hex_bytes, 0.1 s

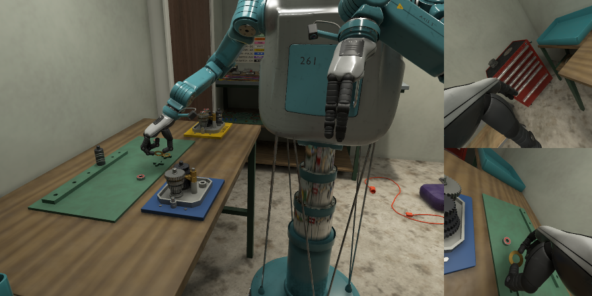R -224 402 966, -1 100 0, -91 -1 -42, 15, tips 17 25 107, 17 66 108, 7 44 66. L 195 156 511, 0 100 0, 40 0 91, 96, tips 15 12 123, 21 -106 124, 4 -106 125. Base. Camera 471, -1 37 93, 100 2 0

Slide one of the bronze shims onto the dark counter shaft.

9058137897F27FB859E3D800800800800800800800800800800800800800800800000800800800800800800800800800800800800
